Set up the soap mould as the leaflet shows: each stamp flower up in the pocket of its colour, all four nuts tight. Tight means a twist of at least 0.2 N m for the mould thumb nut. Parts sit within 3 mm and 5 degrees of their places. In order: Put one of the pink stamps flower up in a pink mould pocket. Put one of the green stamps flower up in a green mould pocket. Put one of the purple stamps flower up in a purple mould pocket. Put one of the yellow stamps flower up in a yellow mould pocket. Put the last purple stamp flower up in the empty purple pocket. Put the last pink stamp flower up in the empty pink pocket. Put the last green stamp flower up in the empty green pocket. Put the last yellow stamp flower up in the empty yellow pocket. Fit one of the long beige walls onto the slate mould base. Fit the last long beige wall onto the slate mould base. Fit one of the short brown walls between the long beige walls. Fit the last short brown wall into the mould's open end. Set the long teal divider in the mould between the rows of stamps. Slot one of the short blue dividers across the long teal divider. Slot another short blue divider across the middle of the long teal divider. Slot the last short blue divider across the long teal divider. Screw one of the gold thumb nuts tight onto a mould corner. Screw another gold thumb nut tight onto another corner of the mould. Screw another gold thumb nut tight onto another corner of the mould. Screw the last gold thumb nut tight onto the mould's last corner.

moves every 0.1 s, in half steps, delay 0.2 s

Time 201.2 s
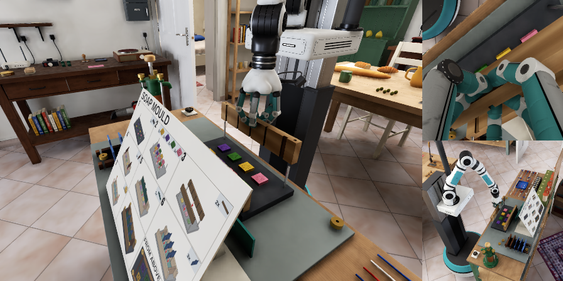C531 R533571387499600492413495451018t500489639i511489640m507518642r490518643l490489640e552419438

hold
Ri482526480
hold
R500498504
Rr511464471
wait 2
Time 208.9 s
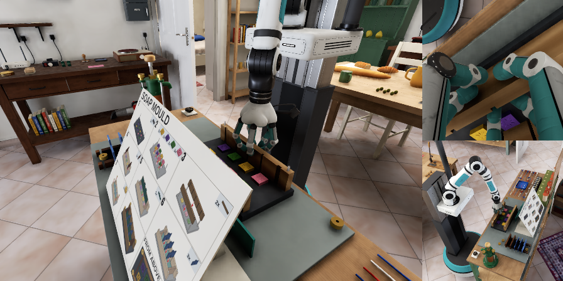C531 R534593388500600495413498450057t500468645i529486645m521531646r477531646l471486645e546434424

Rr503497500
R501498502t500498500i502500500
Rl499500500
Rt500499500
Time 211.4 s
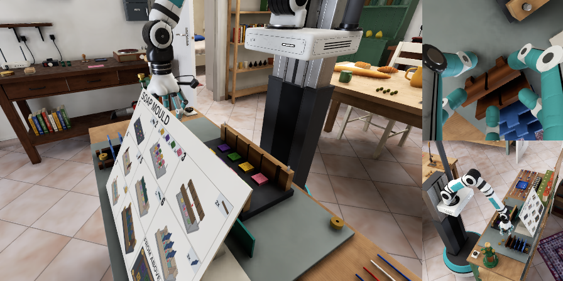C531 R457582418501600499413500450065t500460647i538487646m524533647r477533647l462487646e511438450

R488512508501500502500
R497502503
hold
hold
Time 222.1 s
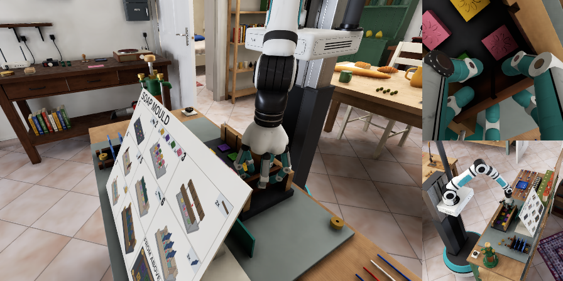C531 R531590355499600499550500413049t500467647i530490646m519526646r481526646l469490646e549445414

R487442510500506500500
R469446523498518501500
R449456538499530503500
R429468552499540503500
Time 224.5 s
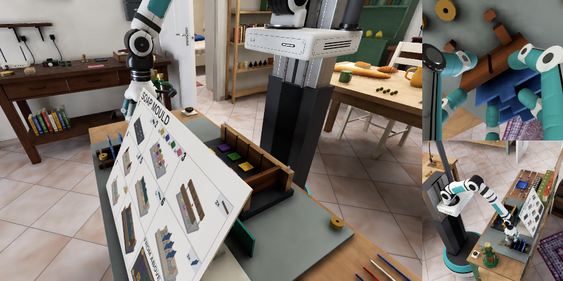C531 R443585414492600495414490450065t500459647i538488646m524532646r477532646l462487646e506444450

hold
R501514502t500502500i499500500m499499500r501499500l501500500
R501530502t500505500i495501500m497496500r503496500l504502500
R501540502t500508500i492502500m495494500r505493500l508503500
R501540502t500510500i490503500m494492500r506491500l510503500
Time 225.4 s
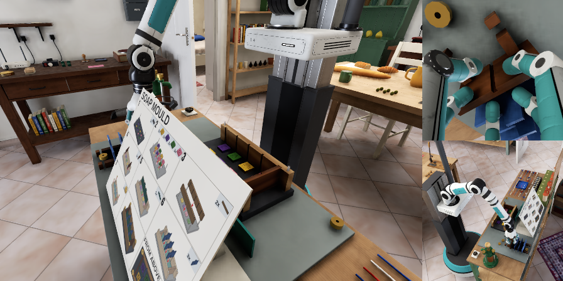C531 R443596414491599495414490451038t500474647i526492647m516522647r484522647l474491647e502452448

Rt500504500i493502500m496494500r502497500l507502500
Rt500505496i490504494m494491494r506491493l510504494
Rt500513489i478509482m486480482r515479481l522509482
R498498501t500523482i467513469m479470469r522469469l532514470
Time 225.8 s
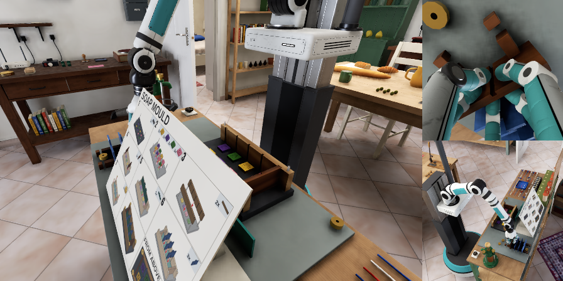C531 R443596414491599495414490451023t500483647i518492648m512517648r488517648l482492648e502452448

Rt500521483i469514470m480470469r520469469l530515471
R497498499t500518486i472514473m483472472r517471472l527516474
R497498499t500516487i473514474m484472473l526516475
R496498500
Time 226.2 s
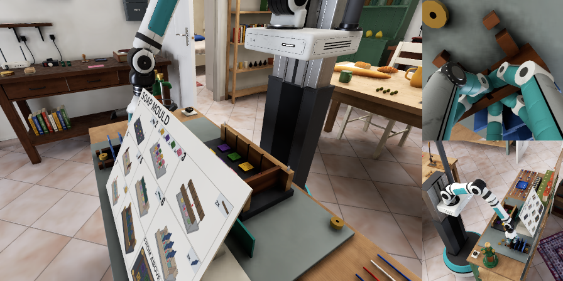C531 R443596414491599495414490451010t500491640i510491641m506513642r494513642l490491641e502453447

hold
hold
hold
hold
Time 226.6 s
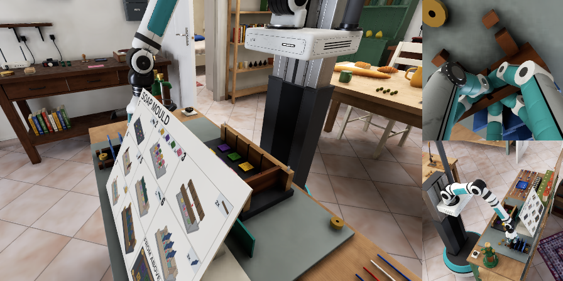C531 R443596414492600495414490451009t500491640i510491641m506513642r494513642l490491641e502453447

hold
R498480501
R498460501
R500438500
R504422500498502501500
R515412500498512501500m485472473
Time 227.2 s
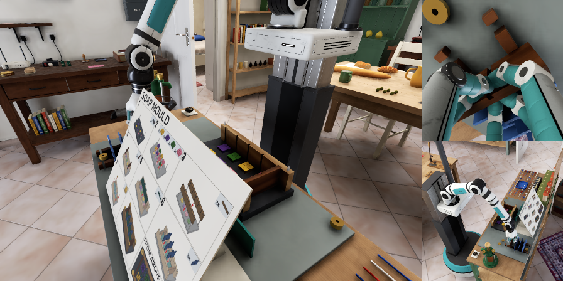C531 R442589413491599495414490451009t500491640i510491641m506513642r494513642l490491641e504448449

R526410499499524498500
R539420498498532496500
R549436498498540495500
R557454496499544494500
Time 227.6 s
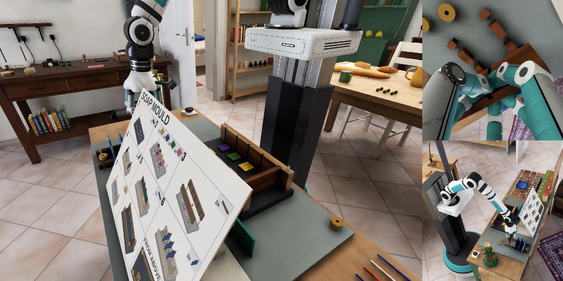C531 R448571413491599495407490465009t500491640i510491641m506513642r494513642l490491641e513434452

R564468496500546496500
R566480495500548496500
R566488495498550496500
R564494496498550496500
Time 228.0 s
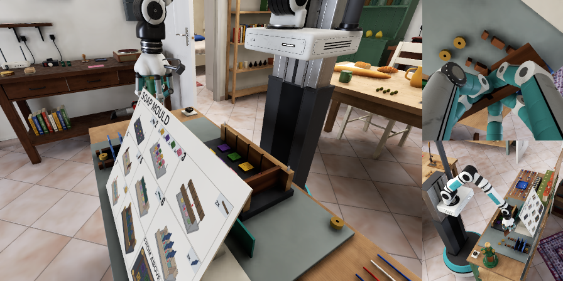C531 R459564412493600497400492495009t500491640i510491641m506513642r494513642l490491641e522426453

R566498495498548496500
R566502497500548496500
R566506497500550496500
R566510495498550496500
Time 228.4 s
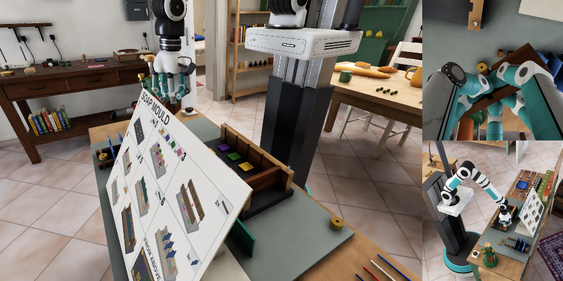C531 R474563410494600499405495532009t500491640i510491641m506513642r494513642l490491641e529422452

R566512495498548496500
R565514497501548497500
R562518496501548497500
R556524497501546497500
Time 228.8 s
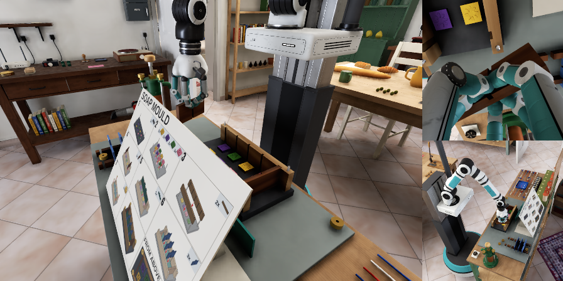C531 R490566408497600501426497568009t500491640i510491641m506513642r494513642l490491641e534420449

R547528497501540497500
R530528499499526498500r516471472
R518524501500514500500
R508514503
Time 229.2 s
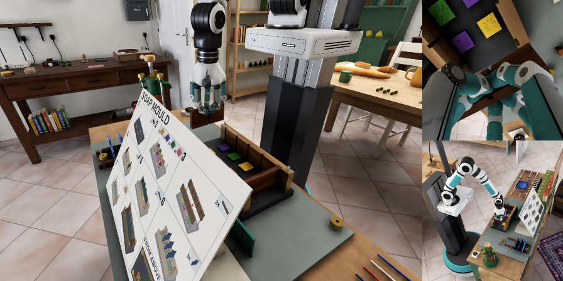C531 R499572407499600503447497585009t500491640i510491641m506513642r494513642l490491641e535422445

hold
hold
hold
R498504501501500497500
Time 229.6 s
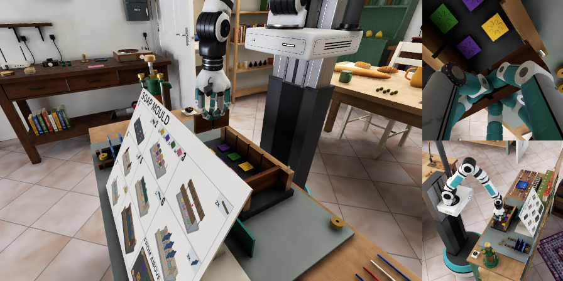C531 R501574407498600503451497587009t500491640i510491641m506513642r494513642l490491641e534423444

R496512502504498498500
R496512502502498499500
R501510502
R502508504
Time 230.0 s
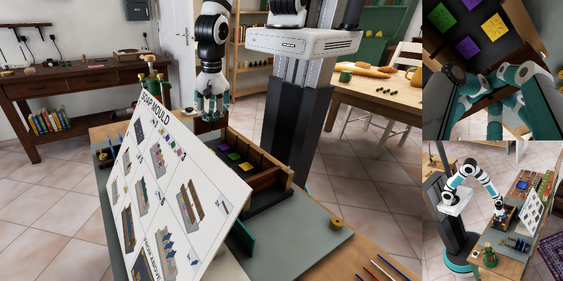C531 R500577407500600504450496586009t500491640i510491641m506513642r494513642l490491641e533425442

R501506502m486471473
R499506503
R501508502r515471472
R501506502
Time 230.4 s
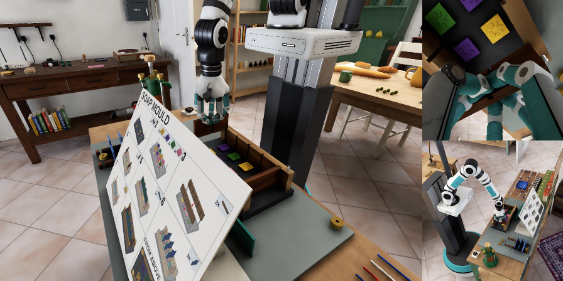C531 R500579407500600504450496586009t500491640i510491641m506513642r495513642l490491641e532426441

hold
hold
R501508502
R502518504
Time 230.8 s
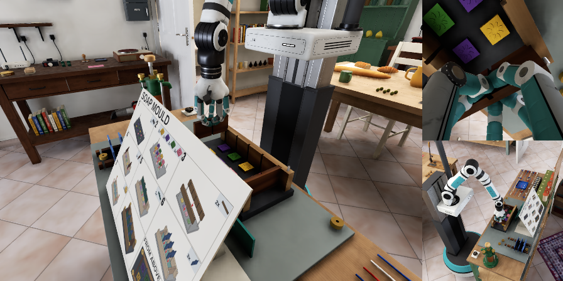C531 R500580407500600504450496586009t500491640i510491641m506513642r494513642l490491641e532427441

R502528504m486471474
R499534503
R499534503
R502530504
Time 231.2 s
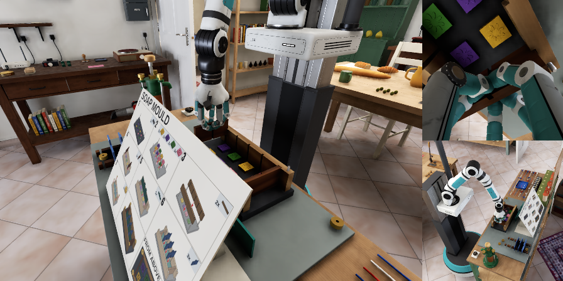C531 R500586407500600504450496586009t500491640i510491641m506513642r494513642l490491641e529431438

R501524502
R501520502
R501512502
R501506502
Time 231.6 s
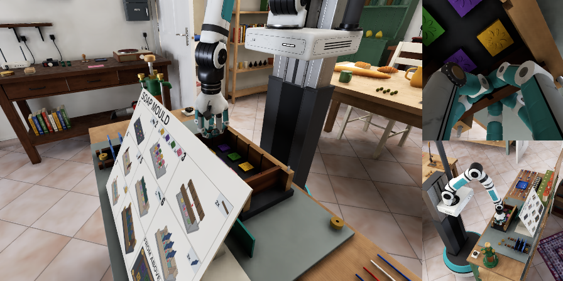C531 R500592407500600504450496586009t500491640i510491641m506513642r494513642l490491641e526435435

hold
Rt500516488
Rr515470472
Rm487471474
Rt500512491i478511482m488478481r513477480l521512482
Rt500504497i492504495m496491495r504491494l508505495
R503500501t500499500i500500501m500500501r500500501l500500501
Ri501500500m501500500r500501500l499500500
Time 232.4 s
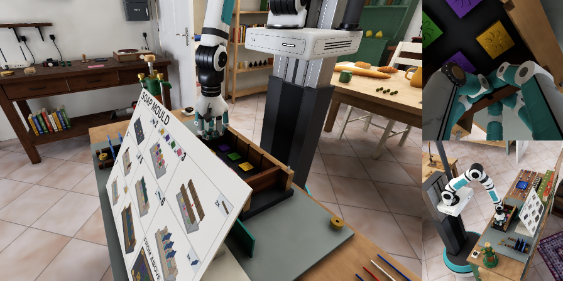C531 R500593407500600504450496586010t500490640i510491641m506513642r494513642l490491641e526436434

R502502499m501500500
R502502499t500500499i500500499m501500499r499499499l500500499
Rt500498499i501499499m502501499r498500499l499499499
R504498500t500491502i508499501m506505500r493505500l492499501
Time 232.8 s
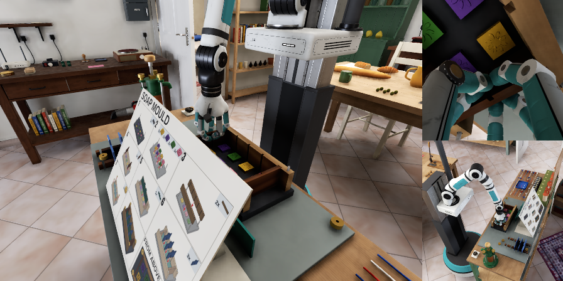C531 R500593407500600504450496586016t500488640i513491642m507517644r493516643l487490642e526436434

R504498498t500487505i512499503m510508502r489508502l488499503
Rt500486506i512500504m512509503r487509503l488500504
R503498501t500490504i510500503m508506503r492506503l490500503
Rt500494502m503502502r498503502
